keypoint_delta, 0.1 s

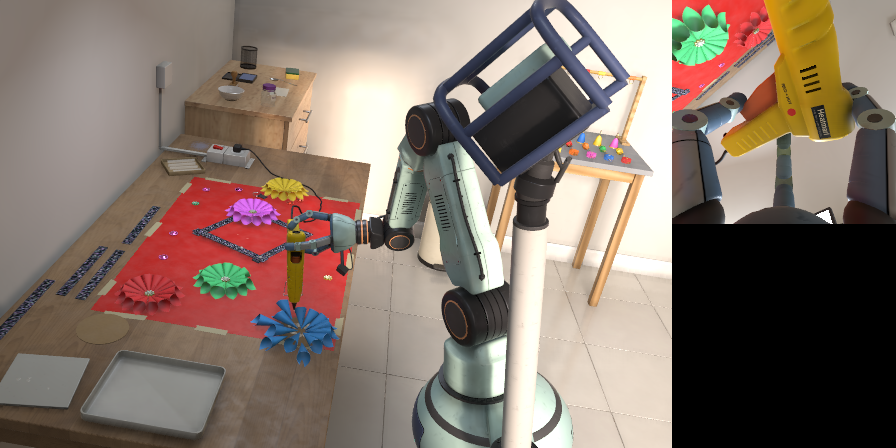R -8 753 1398, -99 16 -1, -15 -91 -39, 80, tips 0 -54 146, 63 35 148, -15 9 146. Base. Camera 1722, 6 45 89, 99 -13 0

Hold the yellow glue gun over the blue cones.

R504521484491474477510507475t500509500i493496501m505494497
